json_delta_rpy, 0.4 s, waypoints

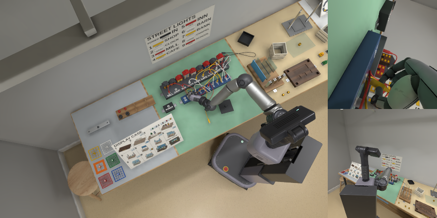R 619 -116 51, 64 -58 -50, 74 64 21, 2, tips 14 28 90, 16 46 91, 6 38 52, -9 37 46. Base. Camera 331 388 1687, 22 -17 -96, -82 -56 -9

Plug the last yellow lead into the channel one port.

{"arm": {"position": {"x": 0.1, "y": -0.6, "z": -2.2}, "grip": 0.01, "thumb": {"thumb_x": 2.7, "thumb_y": 14.1, "thumb_z": -7.1}, "index": {"index_x": 3.0, "index_y": -13.0, "index_z": -9.0}, "middle": {"middle_x": 0.0, "middle_y": -0.8, "middle_z": 0.6}, "ring": {"ring_x": 0.0, "ring_y": -0.9, "ring_z": 0.8}}}
